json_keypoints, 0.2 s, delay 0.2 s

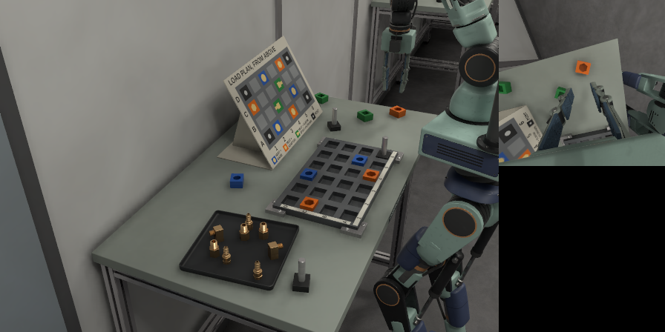R 372 -193 128, -1 -1 -100, -96 -27 1, 42. Base. Camera -428 1362 871, 59 -62 -53, -74 -67 -4
{"arm": {"points": [372.9, -191.9, 248.5, 401.5, -184.3, 128.2, 342.1, -200.9, 128.8]}, "base": [0.0, 0.0, 0.000]}

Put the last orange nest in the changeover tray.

{"arm": {"points": [372.7, -191.4, 248.6, 401.3, -184.0, 128.3, 342.0, -200.6, 129.0]}, "base": [2.2, -10.2, 0.000]}
